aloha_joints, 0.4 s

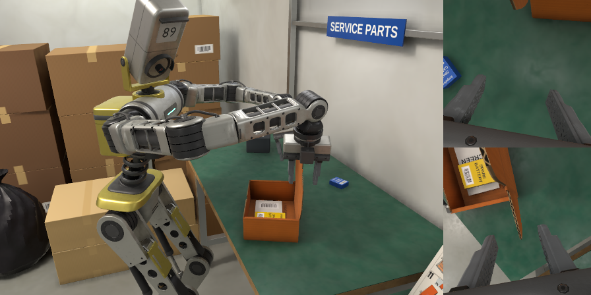R joints 104 37 -95 69 -71 93 -61, 537 -213 1034, -4 19 -98, 100 6 -3, 50. L joints 75 56 -76 99 -92 69 -53, 502 213 916, 22 -33 -92, -97 2 -24, 74. Torso joints 391. Base. Camera 522 -1091 1469, -20 91 -37, 98 21 -4
[1.301, 0.975, -1.333, 1.720, -1.605, 1.213, -0.926, 0.68, 1.809, 0.651, -1.661, 1.211, -1.233, 1.620, -1.057, 0.46, 0.391, 0.000, 0.000, 0.000]

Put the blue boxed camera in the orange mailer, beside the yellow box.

[1.288, 0.812, -1.317, 1.283, -1.561, 1.055, -0.611, 0.68, 1.812, 0.649, -1.660, 1.208, -1.232, 1.624, -1.058, 0.46, 0.389, 0.000, 0.000, 0.000]
